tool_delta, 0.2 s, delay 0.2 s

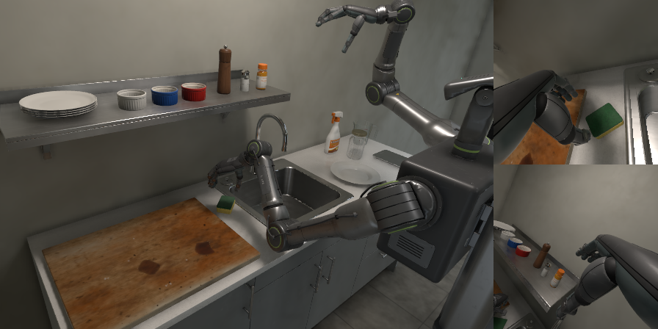R 326 107 1319, -60 80 8, -75 -59 30, 114, tips 18 -13 147, 25 124 148, 5 125 149, -15 125 145, -33 123 122. L -36 711 1213, -8 99 10, 96 10 -27, 78, tips 18 -8 148, 25 -104 149, 5 -104 149, -15 -104 145, -33 -107 130. Camera 1016, 3 45 89, 100 -7 0

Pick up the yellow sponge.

R500500500t500500500 L535500537496491491501t500500500i500499500m500500500r500500500l500500500
